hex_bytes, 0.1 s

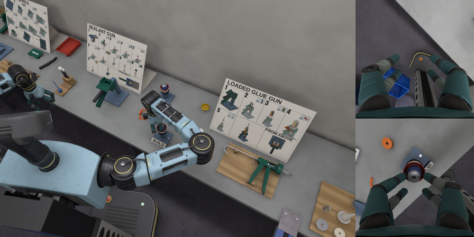R -150 1057 592, 0 100 0, 16 0 -99, 32, tips 18 -24 131, 19 24 131, -19 24 131, -19 -24 131. L -716 989 697, 0 100 -1, 98 0 20, 59, tips 19 37 131, 19 -38 131, -19 -37 131, -19 37 131. Base. Camera 1180, -4 86 51, 100 5 0

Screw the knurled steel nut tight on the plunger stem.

7FB8117FD800801727D018008008008008008008008188008008008008008008008008008007A1800800800800800800800800800800800800800800800
